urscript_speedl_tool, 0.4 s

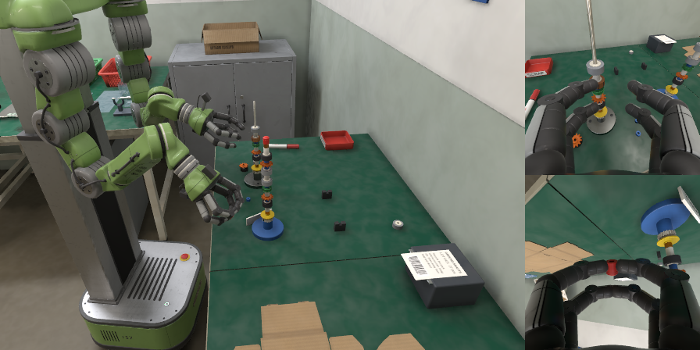R -79 553 666, 68 67 -29, 40 0 92, 7, tips 18 -12 130, 18 12 130, -18 5 129, -18 -5 130. L -93 494 977, 90 37 -21, -22 0 -98, 38, tips 18 27 147, 18 -27 147, -18 -27 147, -18 27 147. Base. Camera 678, -1 55 84, 100 2 0

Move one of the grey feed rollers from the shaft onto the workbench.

speedl(in_tool([0.000, 0.000, 0.000, 0.00, 0.00, 0.00]), a=5) # right
rq_move(255) # right
set_thumb([0.000, 0.000, 0.000]) # right
set_index([0.000, 0.000, 0.000]) # right
set_middle([0.000, 0.000, 0.000]) # right
set_ring([0.000, 0.000, 0.000]) # right
speedl(in_tool([0.108, -0.058, 0.060, 0.05, -0.01, -0.02]), a=5) # left
rq_move(178) # left
set_thumb([0.000, 0.000, 0.000]) # left
set_index([0.000, 0.000, 0.000]) # left
set_middle([0.000, 0.000, 0.000]) # left
set_ring([0.000, 0.000, 0.000]) # left
set_base([0.000, 0.000, 0.000])
